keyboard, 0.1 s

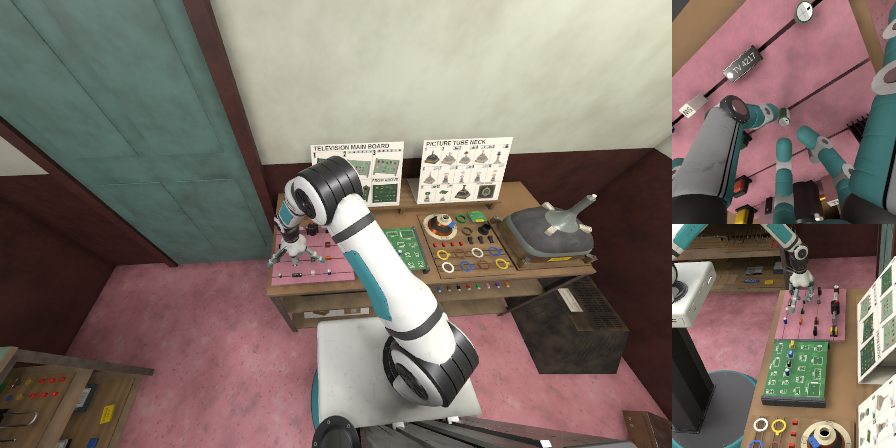R -168 857 478, 0 100 0, -8 0 100, 29, tips 0 -22 146, 113 -37 129, 13 18 146, -13 18 146, -112 -37 129. Base. Camera 909, 0 79 61, 100 0 0

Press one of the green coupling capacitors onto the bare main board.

> f5 s1 x6 thumb 0 2 0 middle -1 -2 0 ring 2 -2 0
